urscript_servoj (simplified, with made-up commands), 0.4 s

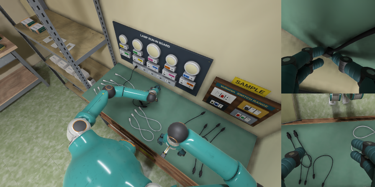R joints 112 78 -49 137 126 -100 1, 284 -178 282, 0 1 -100, 0 100 1, 80, tips 0 -49 146, 12 47 146, -12 47 146. L joints 85 41 -78 81 23 -77 36, 696 194 20, 71 35 -61, -64 69 -35, 13, tips 0 15 145, 12 -15 146, -12 -15 146. Torso joints 435. Base. Camera 96 -203 1024, 40 38 -83, 61 -79 -7
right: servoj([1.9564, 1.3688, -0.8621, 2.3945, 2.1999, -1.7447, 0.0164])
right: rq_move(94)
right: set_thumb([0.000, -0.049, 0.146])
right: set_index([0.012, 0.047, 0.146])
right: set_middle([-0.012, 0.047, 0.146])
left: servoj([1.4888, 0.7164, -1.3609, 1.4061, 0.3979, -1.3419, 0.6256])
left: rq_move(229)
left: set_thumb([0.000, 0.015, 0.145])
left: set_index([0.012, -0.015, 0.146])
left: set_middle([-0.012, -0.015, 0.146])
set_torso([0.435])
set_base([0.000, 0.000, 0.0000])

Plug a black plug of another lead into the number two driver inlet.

right: rq_move(93)
right: set_index([0.012, 0.048, 0.146])
right: set_middle([-0.012, 0.048, 0.146])
left: servoj([1.4878, 0.7150, -1.3613, 1.4041, 0.3965, -1.3409, 0.6264])
left: rq_move(233)
left: set_thumb([0.000, 0.016, 0.145])
left: set_index([0.012, -0.015, 0.147])
left: set_middle([-0.012, -0.011, 0.146])
